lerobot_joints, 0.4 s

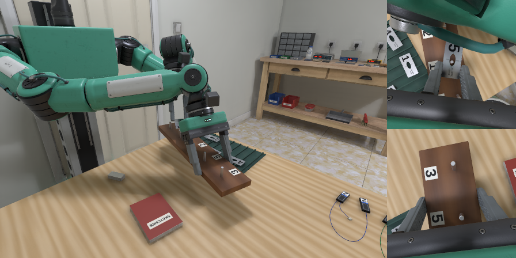R joints 79 -9 -68 45 -141 84 63, 817 73 73, 49 -11 -86, -23 -97 -1, 79. L joints 61 28 -44 107 56 -99 22, 642 110 135, 41 -26 -88, -56 -83 -1, 29. Torso joints 515. Camera 1091 -252 362, -66 62 -42, 68 74 2
{"right_j1.pos": 79.4, "right_j2.pos": -8.5, "right_j3.pos": -68.2, "right_j4.pos": 44.9, "right_j5.pos": -141.1, "right_j6.pos": 83.9, "right_j7.pos": 62.6, "right_grip.pos": 72, "left_j1.pos": 60.8, "left_j2.pos": 27.7, "left_j3.pos": -43.7, "left_j4.pos": 106.8, "left_j5.pos": 56.1, "left_j6.pos": -99.3, "left_j7.pos": 22.3, "left_grip.pos": 26, "t1.pos": 515.0}

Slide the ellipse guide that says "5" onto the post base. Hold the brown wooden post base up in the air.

{"right_j1.pos": 79.5, "right_j2.pos": -8.6, "right_j3.pos": -68.0, "right_j4.pos": 44.7, "right_j5.pos": -140.7, "right_j6.pos": 84.1, "right_j7.pos": 62.3, "right_grip.pos": 63, "left_j1.pos": 58.3, "left_j2.pos": 28.6, "left_j3.pos": -44.2, "left_j4.pos": 108.1, "left_j5.pos": 54.1, "left_j6.pos": -96.7, "left_j7.pos": 22.2, "left_grip.pos": 17, "t1.pos": 515.1}
